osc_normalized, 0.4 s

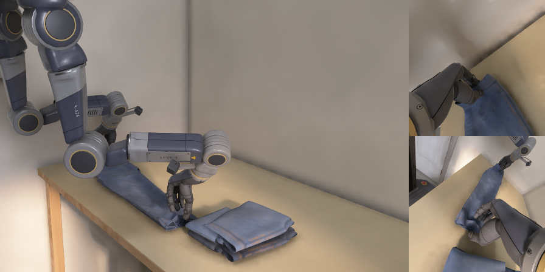R 379 -245 45, 0 7 -100, 0 100 7, 38, tips 15 21 124, 21 73 125, 4 73 125, -13 74 122, -28 76 109. L 458 353 45, -1 0 -100, 1 -100 0, 1, tips 16 -34 125, 22 -51 126, 5 -50 127, -13 -47 122, -27 -49 109. Base. Camera -256 -1179 533, 59 77 -24, 80 -60 1

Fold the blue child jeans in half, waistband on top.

[0.005, 0.052, -0.072, 0.000, 0.000, 0.000, 0.15, 0.000, 0.000, 0.000, 0.000, 0.000, 0.000, 0.000, 0.000, 0.000, 0.000, 0.000, 0.000, 0.000, 0.000, 0.000, 0.000, 0.000, 0.000, 0.000, 0.000, 0.000, 1.00, 0.000, 0.000, 0.000, 0.000, 0.000, 0.000, 0.000, 0.000, 0.000, 0.000, 0.000, 0.000, 0.000, 0.000, 0.000, 0.000, 0.000, 0.000]
